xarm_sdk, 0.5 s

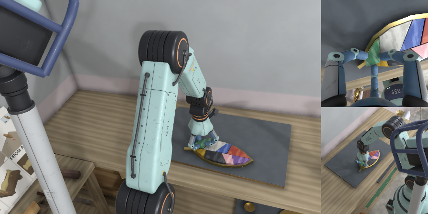R 402 -82 43, 1 1 -100, -90 -43 -2, 30, tips 0 -25 133, 18 10 132, -19 11 133. Base. Camera -402 -207 900, 74 25 -62, 22 -97 -13
arm.set_servo_cartesian([401.8, -81.9, 43.1, -179.1, 0.2, -64.6])
arm.set_gripper_position(178)
arm.move_thumb(0.0, -25.4, 133.2)
arm.move_index(18.3, 10.4, 132.3)
arm.move_middle(-19.4, 10.8, 132.9)
base.move(0.0, 0.0, 0.0)

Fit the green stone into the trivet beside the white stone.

arm.set_servo_cartesian([399.9, -83.6, 34.9, -179.1, 0.2, -64.5])
arm.set_gripper_position(91)
arm.move_thumb(0.0, -19.7, 130.1)
arm.move_index(16.6, 6.6, 130.5)
arm.move_middle(-15.8, 6.2, 130.3)
